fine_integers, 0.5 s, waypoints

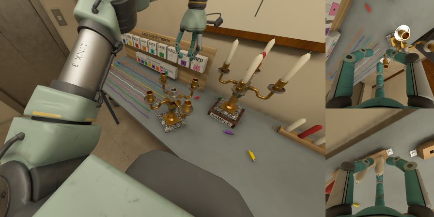R 566 -588 93, 13 -5 -99, -95 -30 -11, 34, tips 0 -25 147, 22 13 146, -22 13 146. L 585 150 311, -2 3 -100, -56 -83 -1, 36, tips 0 26 147, 22 -13 146, -22 -13 147. Base. Camera 99 32 498, 61 30 -73, 44 -90 0
56609,-58822,9287,-24931,18370,-2020,3450,0,-2458,14654,2218,1258,14650,-2222,1286,14624,58482,15016,31077,-29856,9063,454,3550,0,2577,14681,2223,-1296,14625,-2239,-1272,14662,0,0,0

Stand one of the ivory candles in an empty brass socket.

56576,-58589,8710,-24932,18354,-2036,3474,0,-2503,14602,2203,1261,14655,-2198,1261,14613,58465,15047,31088,-29859,9060,445,3570,0,2529,14697,2170,-1249,14638,-2174,-1252,14659,0,13,1
